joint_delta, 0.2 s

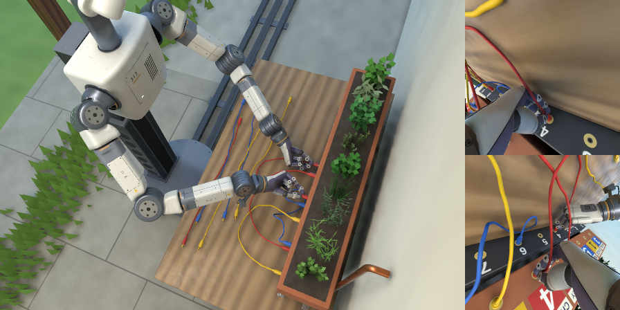R joints 43 28 -57 78 31 -26 -91, 725 -113 139, 98 -8 -16, -2 84 -54, 0, tips 14 42 123, 23 45 124, 6 59 127, -10 43 56, -22 42 50. L joints 40 16 -60 63 8 -23 -80, 716 72 41, 98 13 -15, 0 76 65, 0, tips 15 -48 122, 26 -59 126, 4 -48 123, -10 -43 56, -22 -42 51. Torso joints 780. Base. Camera 799 -553 1422, -26 35 -90, 91 40 -10

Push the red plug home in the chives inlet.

R502500504499495498501501t504519492i497494497m499483492r500500500l500500500 L505499502501498497499501t502483492i496514495m500507496r500500500l501501500 B500500500
